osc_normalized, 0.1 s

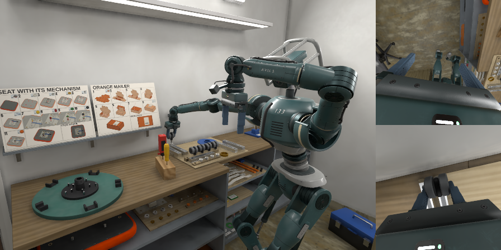R 472 -716 889, 9 -24 -97, -93 -38 1, 47. L 430 213 1202, 0 0 -100, 0 -100 0, 110. Base. Camera 794 935 1408, -26 -93 -25, -96 26 1

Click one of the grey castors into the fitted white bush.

[0.002, 0.000, -0.007, 0.000, 0.000, 0.000, 0.31, 0.000, 0.000, 0.000, 0.000, 0.000, 0.000, -1.00, 0.000, 0.000, 0.000]
